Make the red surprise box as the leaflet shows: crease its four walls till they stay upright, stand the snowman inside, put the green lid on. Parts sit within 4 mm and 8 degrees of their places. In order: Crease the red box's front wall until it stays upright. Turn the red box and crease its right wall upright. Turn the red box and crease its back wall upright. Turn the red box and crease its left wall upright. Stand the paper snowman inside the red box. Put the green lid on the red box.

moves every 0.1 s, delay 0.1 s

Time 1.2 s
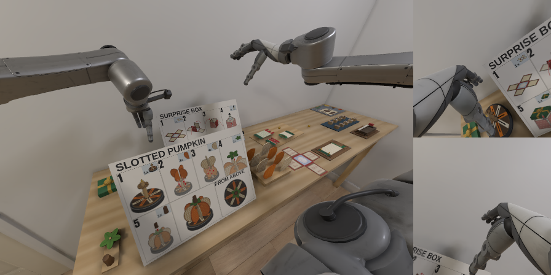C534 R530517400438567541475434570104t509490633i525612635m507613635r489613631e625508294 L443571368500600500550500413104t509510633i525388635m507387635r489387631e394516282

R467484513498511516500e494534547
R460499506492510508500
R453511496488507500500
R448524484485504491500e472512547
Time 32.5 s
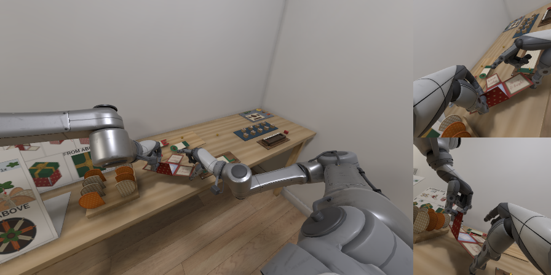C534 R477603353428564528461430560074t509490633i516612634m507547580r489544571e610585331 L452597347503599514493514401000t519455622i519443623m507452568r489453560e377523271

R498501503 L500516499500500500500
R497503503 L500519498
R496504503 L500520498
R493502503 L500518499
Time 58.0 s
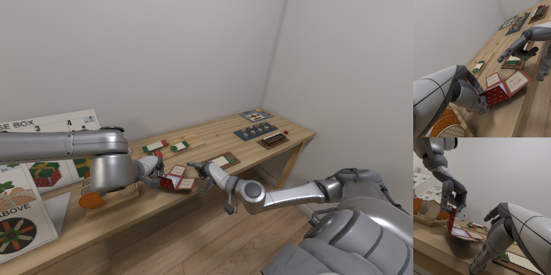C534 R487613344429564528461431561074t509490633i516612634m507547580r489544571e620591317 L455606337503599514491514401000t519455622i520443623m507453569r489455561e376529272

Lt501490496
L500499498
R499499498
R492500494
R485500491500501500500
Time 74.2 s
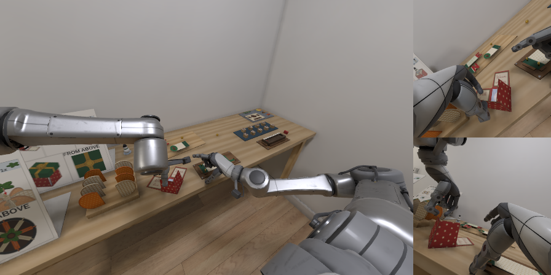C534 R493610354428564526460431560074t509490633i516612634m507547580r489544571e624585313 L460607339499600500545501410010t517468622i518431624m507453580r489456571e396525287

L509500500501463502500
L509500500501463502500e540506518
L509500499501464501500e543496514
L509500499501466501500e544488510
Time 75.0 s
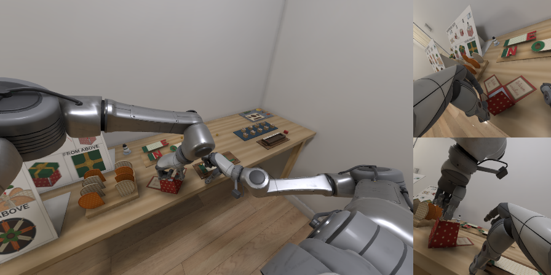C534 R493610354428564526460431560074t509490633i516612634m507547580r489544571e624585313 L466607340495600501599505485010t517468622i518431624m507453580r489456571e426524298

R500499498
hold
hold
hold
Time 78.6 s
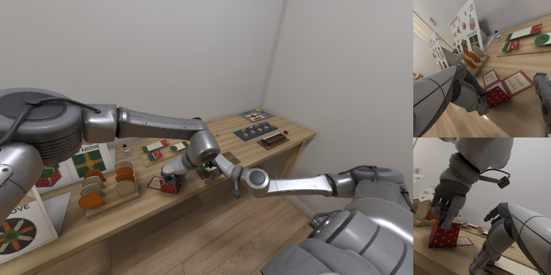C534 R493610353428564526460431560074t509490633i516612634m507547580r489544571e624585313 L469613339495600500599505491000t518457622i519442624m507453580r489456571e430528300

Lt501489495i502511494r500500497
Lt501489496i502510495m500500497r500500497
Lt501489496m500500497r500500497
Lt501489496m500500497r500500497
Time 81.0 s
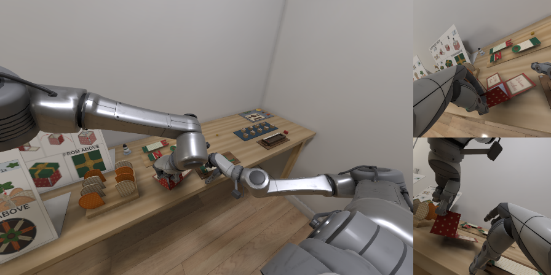C534 R493610353428564526460431560074t509490633i516612634m507547580r489544571e624585313 L465605337495600504583507445000t519455622i520443623m507452568r489454561e418516294

R497500497500501500500 L486499499501541501500
R494501493500502500500 L485500500502540501500
R490503484 L485500502503540500500
R488505478 L486501503503538499500
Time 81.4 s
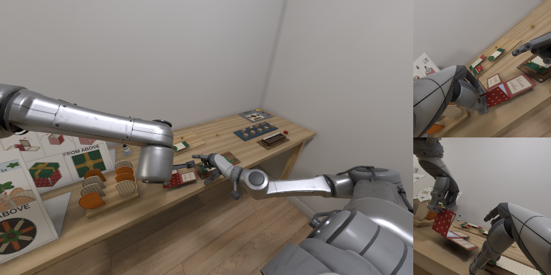C534 R492610352428564527461431561074t509490633i516612634m507547580r489544571e623586314 L460605337496600509537510407000t519455622i520443623m507452568r489454561e401512285

R488505478 L489501503503531499500
R491504483 L492500502503522499500
R496502490 L495500501502511499500
R499500496
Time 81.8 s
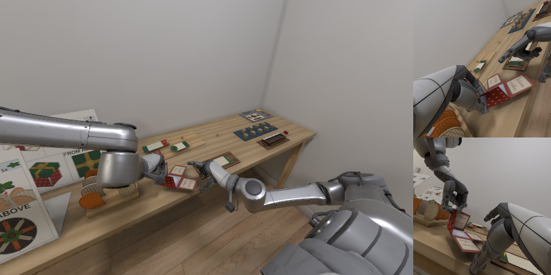C534 R488613345429564527461431561074t509490633i516612634m507547580r489544571e620593314 L456606339501599514491514401000t519455622i520443623m507452568r489454561e386513275

L500499500500500499500
hold
hold
hold
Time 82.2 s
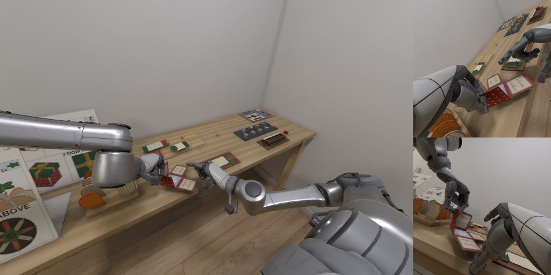C534 R487613344429564527461431561074t509490633i516612634m507547580r489544571e620594314 L455606339503599514488514402000t519455622i520443623m507452568r489454561e384513274

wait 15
Lt502489495i501509495r500499500
hold
hold
R492500496500502500500e490507508
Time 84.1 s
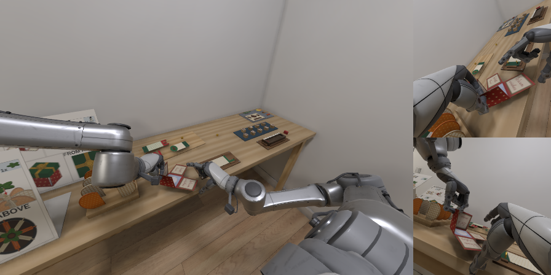C534 R487613344429564527461431561074t509490633i516612634m507547580r489544571e620594314 L455606339503599514489514402000t519455622i519443623m507452568r489453560e384513274

R486500494500504500500
R483500497
R485499501 L499500498
R491499503 L500505498
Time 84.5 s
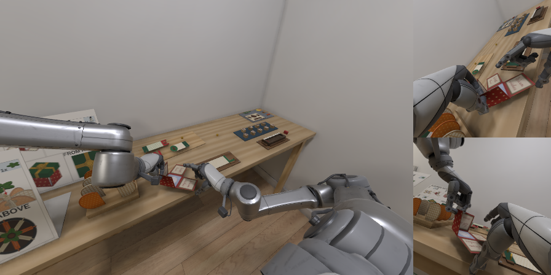C534 R483613343429564530463431562074t509490633i516612634m507547580r489544571e615599317 L455606339503599514489514402000t519455622i519443623m507452568r489453561e384513274

R496499503 L500511499e502507505
R499498503 L500513499
R499496503 L500513499
R497494503 L500511499499500500500
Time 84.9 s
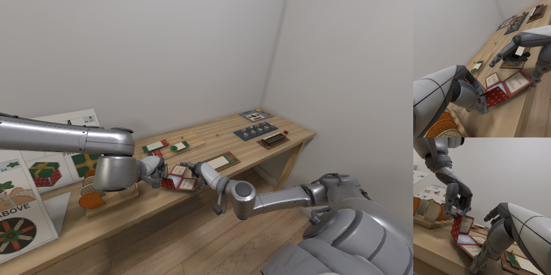C534 R480613345430564530463431562074t509490633i516612634m507547580r489544571e612600319 L455609339503599514489514402000t519455622i519443623m507452568r489453561e385515275

R496492503 L500508499
R493488504 L500504499499500501500
R490484504 L500502499
R487483504
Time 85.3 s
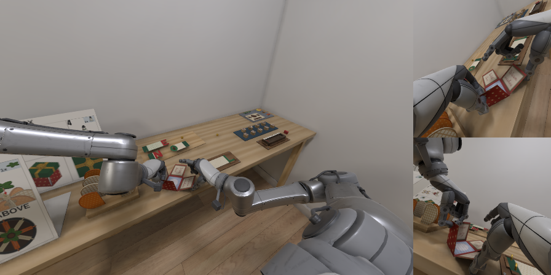C534 R479610347430564530463431562074t509490633i516612634m507547580r489544571e610599322 L455613339502599512489513401000t519455621i519443623m507452568r489453561e385518277

R484485505e482497518
R483490507e481499517
R482494508e480503514
R479500508e477509512
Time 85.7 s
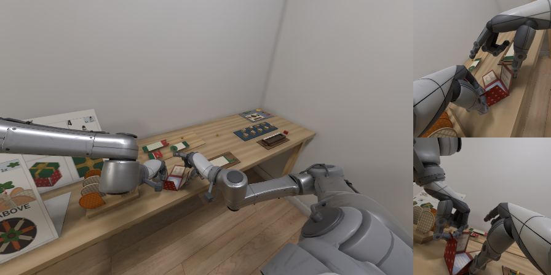C534 R472604349429564530463431562074t509490633i516612634m507547580r489544571e604598329 L455613340502599512489512401000t519455621i519443623m507452568r489453561e385518277

R476504508e475512511
R476509508501501500500e475514508
R478512507
R481513505
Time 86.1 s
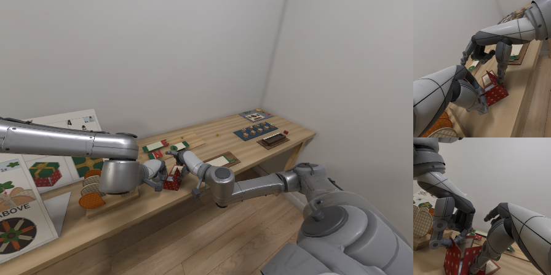C534 R463606353430565530463431562074t509490633i516612634m507547580r489544571e594602334 L455613340502599512489512401000t519455621i519443623m507452568r489453561e386518277

R486512503
R492507500
Rt500501500
hold
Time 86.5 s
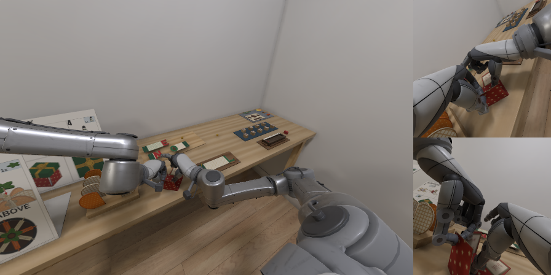C534 R457611355430564531463431562074t509490633i516612634m507547580r489544571e588608334 L455614339502599512489512401000t519455621i520443623m507452568r489453561e386518277

hold
hold
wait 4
Rt500499499
Rt500500499
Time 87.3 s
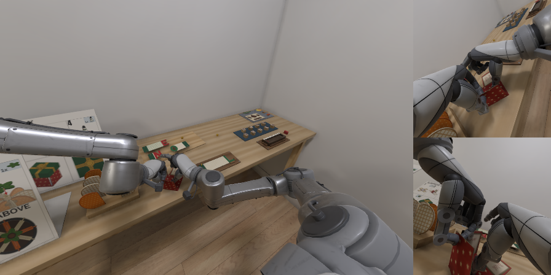C534 R457611355430564531464431562073t509491633i516612634m507547580r489544571e588608334 L455614340502599512489512401000t519455621i520443623m507452568r489453561e386518277

hold
Rt500502500
Rt500503501
hold
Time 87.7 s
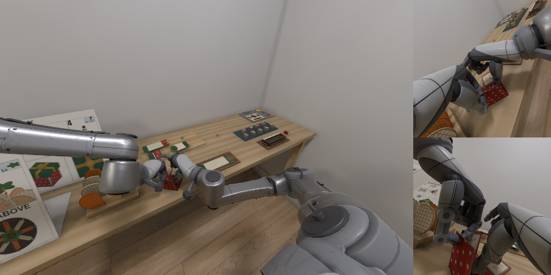C534 R457611355430564531464431562073t509491632i516612634m507547580r489544571e588608334 L455614340502599512489512401000t519455621i520443623m507452568r489453561e386518277

Rt500502501
hold
Rt500501500
hold
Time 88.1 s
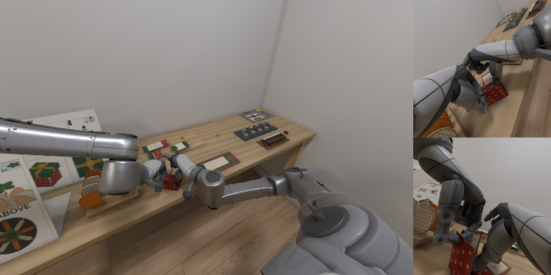C534 R457611355430564531464431562070t509493633i516612634m507547580r489544571e588608334 L455614340502599512489512401000t519455621i520443623m507452568r489453561e386518277

hold
hold
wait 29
R500498500500499500500
R504493501500495500500
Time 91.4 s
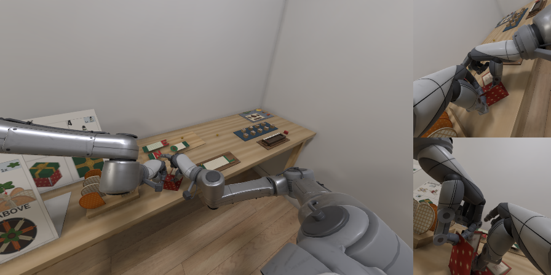C534 R457611355430564531463431562070t509494633i516612634m507547580r489544571e588608334 L455614339502599512489512401000t519455621i520443623m507452568r489453561e386518277

R511487501500491500500
R521484499500492500500t499497500
R529487498500496500500t499496500e533475493
R538495500e539479483
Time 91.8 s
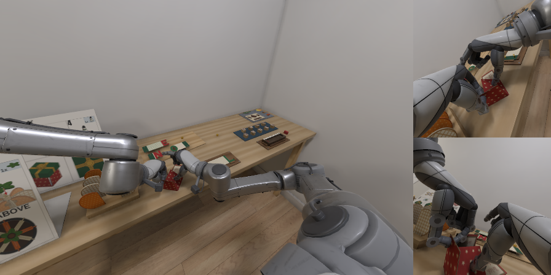C534 R462607355427565524458431559070t509494633i516612634m507547580r489544571e596600334 L455614339502599512489512401000t519455621i520443623m507452568r489453561e386518277

R544503503 L499500500499500500500
R549508504 L500500502495500501500
R549509505 L501500505490500502500
R540508504 L501499507488500502500
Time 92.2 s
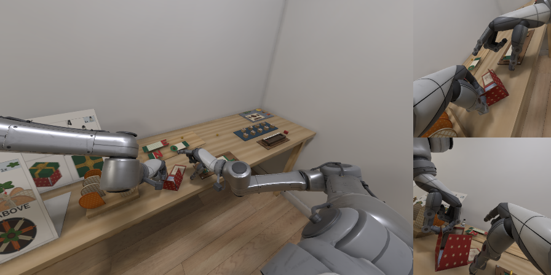C534 R480607356427565523457431558074t509490633i516612634m507547580r489544571e614592323 L455613340501600509489509401000t519455621i520443623m507452568r489453561e387517277

R527506503e519503472 L501499506489500501500t501489495i501508496m500499500
R513503502 L499499503
hold
L499499499500500500500
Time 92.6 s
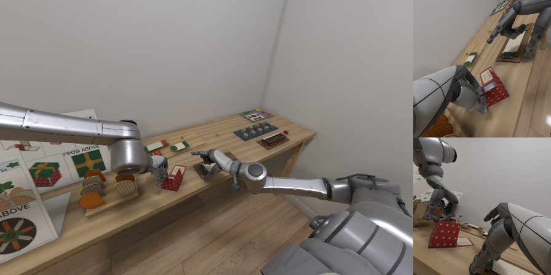C534 R492610358427565523457431558074t509490633i516612634m507547580r489544571e623592310 L455613342499600495488495401000t519455621i519443623m507451568r489453561e391514279

hold
hold
hold
hold
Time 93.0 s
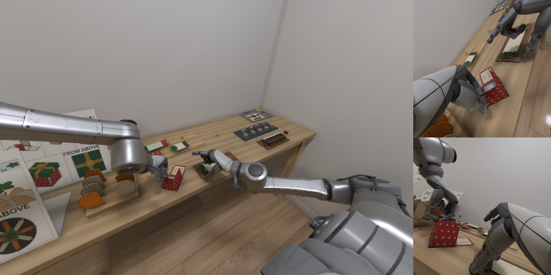C534 R492610358427564523457431558074t509490633i516612634m507547580r489544571e623593310 L455613342499600495488495401000t519455621i519443623m507451568r489453561e391514279

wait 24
Lt501489495
Lt501489495
Lt501493497i501506498
Lt500498499i500501499
L501500499t500501500i500499500
hold
L501499498t500501500i500499500
Lt500501500i500499500
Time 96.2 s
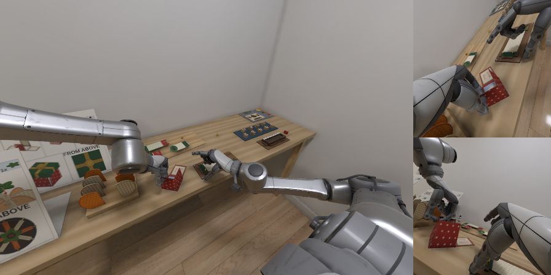C534 R492610358427564523457431558074t509490633i516612634m507547580r489544571e623593310 L456613342499600495488495401000t518457622i519441623m507451568r489453561e392514280

Lt499504500i499496500
L500499499t499508500i499492500m500502503r500502504
L500495499t499509500i499491500m500501504r500501506
L500486499m500502508r500501506
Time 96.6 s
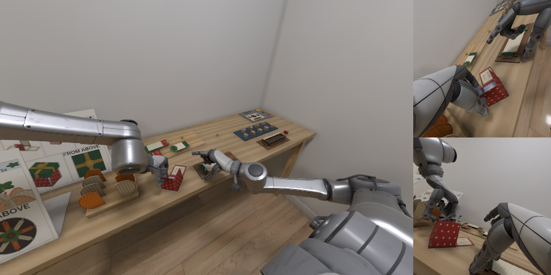C534 R492610358427564523457431558074t509490633i516612634m507547580r489544571e623593310 L456613342499600495488495401000t518461622i519437623m507451568r489454561e392514280

L501479499500498500500m500501508r500501506
L502483498501493500500m500500507r500502505e509486499
L504490499501486501500t500501501
L507496500501476501500
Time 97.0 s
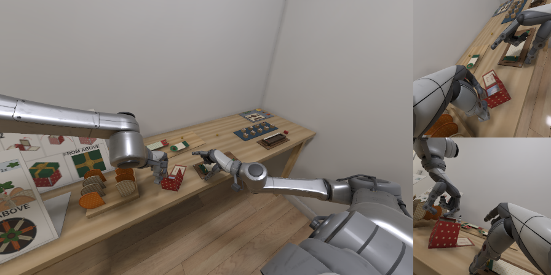C534 R492610358427564523457431558074t509490633i516612634m507547580r489544571e624593310 L457607342500600495493495400009t517467622i518431623m507454578r489456569e393509278

L509499500502468502500m500500501r500500501
L509500500502464502500
L510500499502462502500
L510500499502461502500
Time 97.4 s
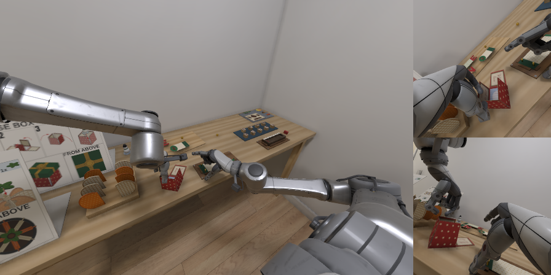C534 R492610358427564523457431558074t509490633i516612634m507547580r489544571e623593310 L460606342500600497535497406010t517468622i518431623m507453579r489457571e405506284

L510501500502462503500e546505519
L510501500502462503500
L510500500502462503500
L510500500502463502500
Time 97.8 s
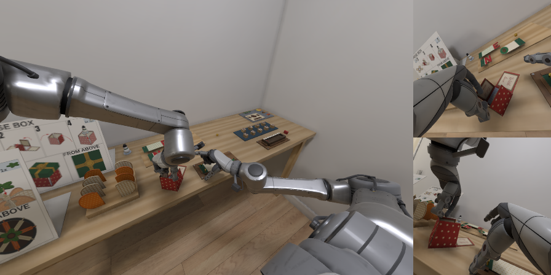C534 R492610358427564523457431558074t509490633i516612634m507547580r489544571e623593310 L464607343498600499580501440010t517468622i518431623m507453580r489456571e423508292

L509500500502466502500
L506500499502473502500
L504500499501483501500
L502500499501492500500
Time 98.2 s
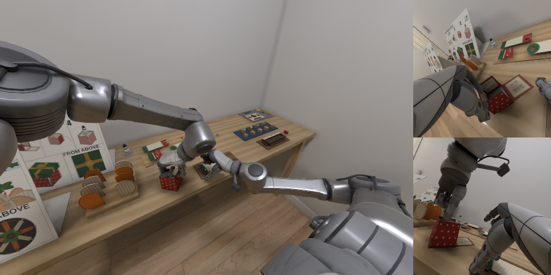C534 R492610358427564523457431558074t509490633i516612634m507547580r489544571e623593310 L467607343495600500599505485010t517468622i518431623m507453580r489456571e435514296

hold
L499499498500500500500
hold
L500499499
hold
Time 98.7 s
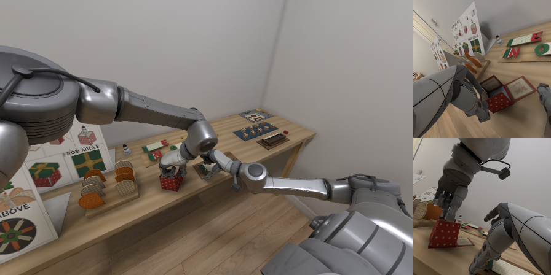C534 R492610358427564523457431558074t509490633i516612634m507547580r489544571e623593310 L468607343495600501600505492010t517468622i518431623m507453580r489456571e436515297

hold
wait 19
L500506498t500498500i500501500
L500512497t501495500i500504500
L499512497t501495500i500505500
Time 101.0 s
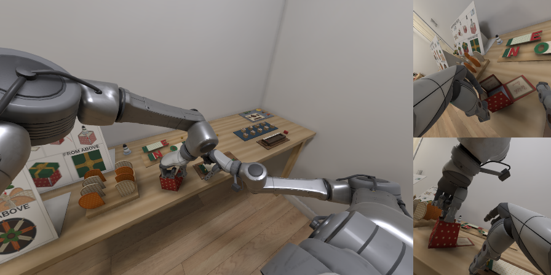C534 R492610358427564523457431558074t509490633i516612634m507547580r489544571e623593310 L468609343495600500600505492009t517467622i518431624m507453580r489456571e436516297

L499509498t501495500i500505500
L501506498t501495500i501505500
L502503498t501495500i501505500
L502500498t501495500i501505500
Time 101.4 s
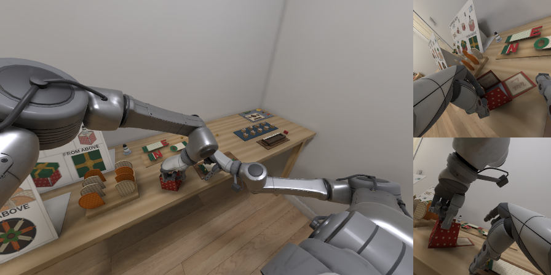C534 R492610358427564523457431558074t509490633i516612634m507547580r489544571e623593310 L468613343495600501600505492000t518461623i519437624m507453580r489456571e437519298

L502500498t501495500i500505500
Lt501496500i500505500
Lt500498499i500502499
Lt500494497i501506496m500500498r500500498
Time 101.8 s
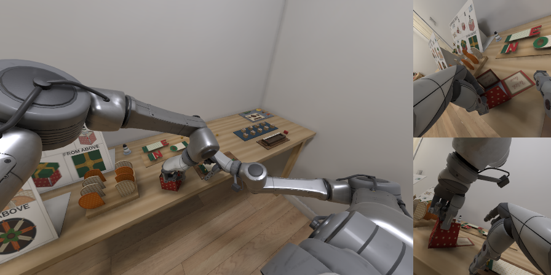C534 R492610358427564523457431558074t509490633i516612634m507547580r489544571e623593310 L469613342495600501600505492000t519456623i519441624m507453580r489456571e437519299

Lt501490495i502509494m500500496r500500497
Lt501489495i502510494r500500497
Lt501489496m500500497r500500497
Lt501489496m500500497r500500497
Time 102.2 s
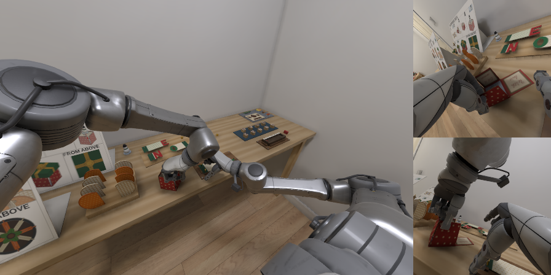C534 R492610358427564523457431558074t509490633i516612634m507547580r489544571e623593310 L469613342495600501600505492000t519455622i520442623m507453576r489456568e437519299

Lt501490496m500500497r500500497
Lt501490496m500500497r500500497
Lt501490496m500500497r500499497
Lt501490496m500500497r500499497
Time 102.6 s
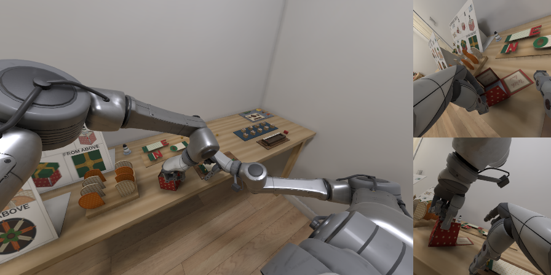C534 R492610358427564523457431558074t509490633i516612634m507547580r489544571e623593310 L469613342495600501600505492000t519455622i519442623m507453572r489456565e437519299

Lt501490496m500500497r500499497
Lt501490495m500499497
Lt501490495r500499498
Lt501490496
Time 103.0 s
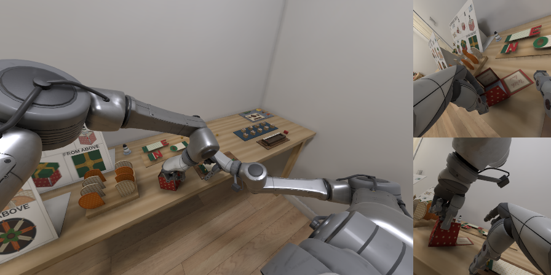C534 R492610358427564523457431558074t509490633i516612634m507547580r489544571e623593310 L469613342495600501600505492000t519455622i519442623m507452569r489455561e437519299

Lt501490496r500498499
Lt501490496
Lt501490496
L499495499t500490496
L499487498500502500500t500490496
L498482496500509500500t500490495
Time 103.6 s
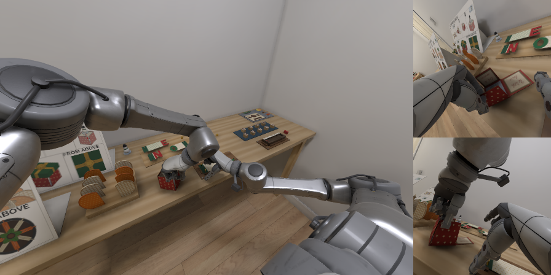C534 R492610358427564523457431558074t509490633i516612634m507547580r489544571e623593310 L469612342495600501600505492000t519455622i519442623m507452568r489453560e437519298

L495483494500519500500t500490495
L492487492500529501500t500490495
L489491491501536501500t500490496
L488494492501540501500t500490496
